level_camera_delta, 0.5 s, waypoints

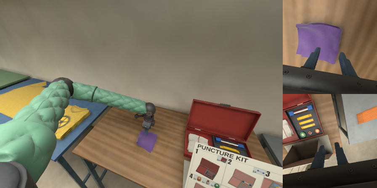R 725 401 249, 0 100 0, 92 0 -39, 26. L 48 684 525, 0 100 0, 40 0 92, 50. Base. Camera 758, 0 56 83, 100 0 0

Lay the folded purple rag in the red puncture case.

R500500500 L511554514501497500500 B500500500
